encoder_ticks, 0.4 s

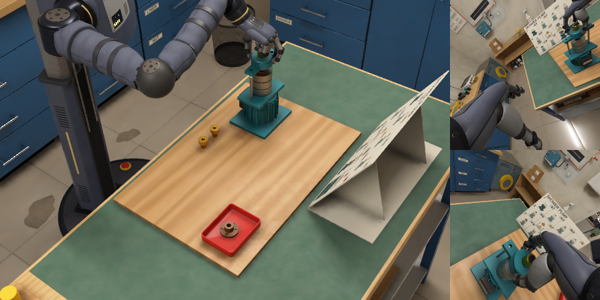R joints 88 24 -75 102 56 -92 70, 564 -25 240, 0 0 -100, 100 6 0, 51, tips 16 13 124, 24 78 126, 6 80 125, -10 42 56, -22 42 51. L joints 87 88 -50 130 93 -87 34, 392 328 331, 0 0 -100, -99 17 0, 96, tips 15 12 123, 21 -106 124, 4 -106 125, -13 -107 122, -28 -104 102. Torso joints 726. Base. Camera 908 -1399 1261, -23 68 -70, 96 29 -3
3049,2316,1190,3210,2680,1000,2843,51,16,13,124,24,78,126,6,80,125,-10,42,56,-22,42,51,3037,3044,1474,3532,3108,1055,2439,96,15,12,123,21,-106,124,4,-106,125,-13,-107,122,-28,-104,102,726,0,0,2048

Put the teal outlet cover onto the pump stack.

3040,2317,1185,3212,2670,1007,2845,36,16,35,120,23,68,124,5,68,123,-11,43,55,-22,42,50,3037,3044,1474,3532,3108,1056,2438,96,15,12,123,21,-106,124,4,-106,125,-13,-107,122,-28,-104,102,727,0,0,2048
